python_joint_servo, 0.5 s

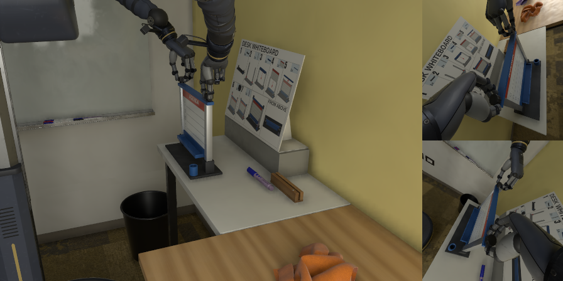R joints 84 43 -111 102 97 -32 -28, 479 -94 266, 0 -1 -100, 22 98 -1, 20, tips 14 29 124, 24 64 125, 6 65 125, -10 41 58, -21 40 53. L joints 86 54 -116 110 68 -28 14, 486 165 266, 0 1 -100, -61 79 1, 20, tips 16 -29 124, 24 -64 126, 6 -64 125, -10 -40 59, -21 -40 53. Torso joints 924. Camera 19 -1165 571, 37 85 -36, 92 -40 0
right.servo_j([1.465, 0.755, -1.946, 1.782, 1.701, -0.554, -0.489])
right.gripper.move(0.020)
right.move_thumb(0.014, 0.029, 0.124)
right.move_index(0.024, 0.064, 0.125)
right.move_middle(0.006, 0.065, 0.125)
right.move_ring(-0.010, 0.041, 0.058)
right.move_little(-0.021, 0.040, 0.053)
left.servo_j([1.508, 0.946, -2.026, 1.917, 1.192, -0.481, 0.236])
left.gripper.move(0.020)
left.move_thumb(0.016, -0.029, 0.124)
left.move_index(0.024, -0.064, 0.126)
left.move_middle(0.006, -0.064, 0.125)
left.move_ring(-0.010, -0.040, 0.059)
left.move_little(-0.021, -0.040, 0.053)
torso.move(0.924)

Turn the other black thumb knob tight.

right.servo_j([1.407, 0.793, -1.914, 1.971, 0.849, -0.647, 0.689])
right.gripper.move(0.005)
right.move_thumb(0.017, 0.042, 0.121)
right.move_index(0.023, 0.057, 0.123)
right.move_middle(0.005, 0.059, 0.122)
right.move_ring(-0.010, 0.042, 0.056)
right.move_little(-0.021, 0.041, 0.052)
left.servo_j([1.372, 0.908, -1.809, 1.713, 1.892, -0.708, -0.878])
left.gripper.move(0.005)
left.move_thumb(0.017, -0.041, 0.120)
left.move_index(0.023, -0.057, 0.123)
left.move_middle(0.006, -0.057, 0.123)
left.move_ring(-0.011, -0.041, 0.057)
left.move_little(-0.021, -0.041, 0.052)
